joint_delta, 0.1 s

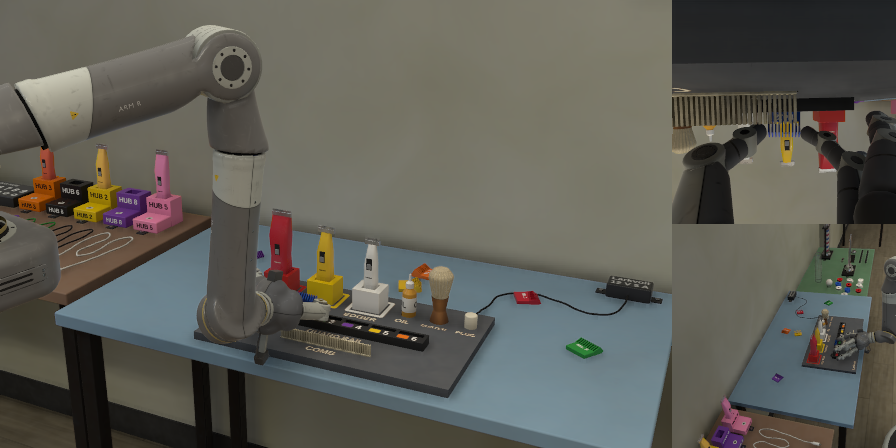R joints 23 70 -1 116 -11 -92 -61, 652 -89 64, 92 24 -32, -23 97 7, 46, tips 0 -36 176, 30 111 168, 0 33 178, -30 110 168. Torso joints 867. Base. Camera -446 -1029 732, 74 58 -33, 61 -79 0

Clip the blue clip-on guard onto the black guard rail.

R500500500500500500500506t500497500i500504497m500503500r500505497 B500500500
